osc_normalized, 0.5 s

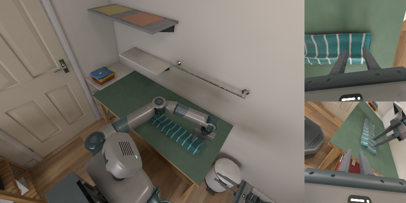R 456 -377 75, 16 87 -47, 85 11 51, 26. L 596 -164 57, -1 7 -100, 12 -99 -8, 51. Base. Camera 7 -215 995, 52 44 -73, 66 -75 2

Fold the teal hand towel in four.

[-0.001, 0.002, 0.001, 0.000, 0.000, 0.000, 0.60, -0.024, -0.179, -0.054, 0.007, 0.011, -0.138, 0.20, 0.000, 0.000, 0.000]
